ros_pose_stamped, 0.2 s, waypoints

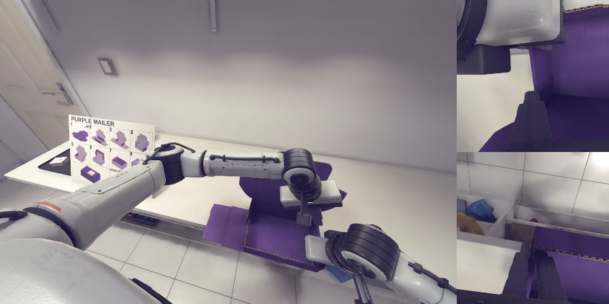R 413 -122 26, 30 -1 -95, -21 98 -7, 12. L 482 -99 102, 23 -43 -88, -18 86 -47, 0. Base. Head 26 38. Camera 147 38 552, 71 35 -62, 44 -90 0
right_pose: {position: {x: 0.4130, y: -0.1221, z: 0.0265}, orientation: {x: -0.108, y: 0.983, z: -0.020, w: 0.150}}
right_gripper: {position: 0.0121}
left_pose: {position: {x: 0.4819, y: -0.0986, z: 0.1016}, orientation: {x: -0.116, y: 0.961, z: -0.233, w: 0.090}}
left_gripper: {position: 0.0000}
base: {forward: 0.0000, left: 0.0000, turn_left: 0.000}
head: {pan: 0.454, tilt: 0.665}

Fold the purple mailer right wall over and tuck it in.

right_pose: {position: {x: 0.4130, y: -0.1225, z: 0.0254}, orientation: {x: -0.105, y: 0.983, z: -0.027, w: 0.147}}
right_gripper: {position: 0.0106}
left_pose: {position: {x: 0.4820, y: -0.0986, z: 0.0979}, orientation: {x: -0.116, y: 0.961, z: -0.233, w: 0.090}}
left_gripper: {position: 0.0001}
base: {forward: -0.0001, left: 0.0000, turn_left: 0.001}
